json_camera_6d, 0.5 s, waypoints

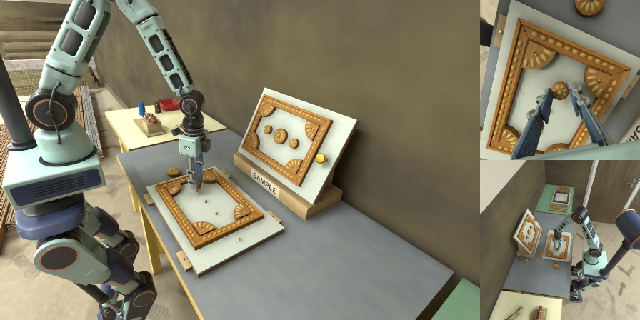R -154 73 894, -4 87 49, 31 -46 83, 34. Base. Camera 558, 4 -87 -49
{"arm": {"position": [-0.154, 0.073, 0.894], "rotation": [-0.950, -0.186, 0.251, 0.310, -0.455, 0.835], "gripper": 0.034}, "base": [0.000, 0.000, 0.000]}

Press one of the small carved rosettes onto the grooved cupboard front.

{"arm": {"position": [-0.155, 0.087, 0.902], "rotation": [-0.950, -0.186, 0.250, 0.309, -0.456, 0.835], "gripper": 0.025}, "base": [0.000, 0.000, 0.000]}
